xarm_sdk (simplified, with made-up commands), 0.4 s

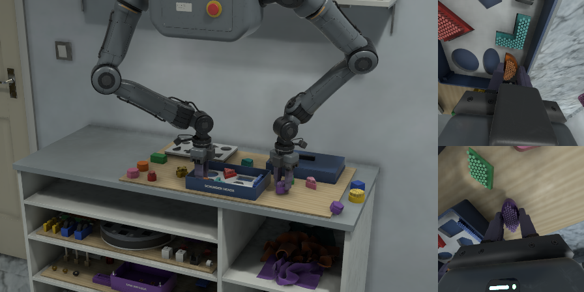R 200 -201 43, 0 0 -100, -34 -94 0, 35. L 128 82 49, 0 0 -100, -100 -1 0, 32. Base. Camera -1766 -760 928, 87 36 -34, 38 -92 1
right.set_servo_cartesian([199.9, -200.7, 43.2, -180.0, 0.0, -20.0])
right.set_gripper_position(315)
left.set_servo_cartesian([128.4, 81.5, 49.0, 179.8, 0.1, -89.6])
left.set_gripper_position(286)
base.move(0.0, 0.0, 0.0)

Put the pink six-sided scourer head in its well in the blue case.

right.set_servo_cartesian([195.1, -145.9, 98.9, -180.0, 0.1, -32.7])
right.set_gripper_position(230)
left.set_servo_cartesian([128.5, 113.7, 88.3, 179.9, 0.0, -91.6])
left.set_gripper_position(539)
